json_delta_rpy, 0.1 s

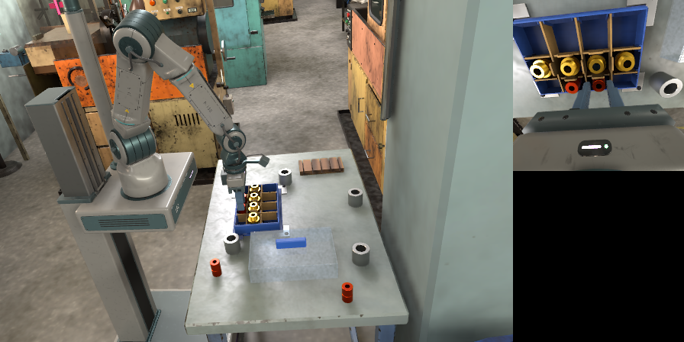R 374 -60 58, 0 0 -100, 7 -100 0, 30. Base. Camera 598 -1079 796, -14 84 -52, 99 9 -11

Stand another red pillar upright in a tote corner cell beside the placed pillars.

{"arm": {"position": {"x": -2.3, "y": -10.9, "z": 6.1}}}
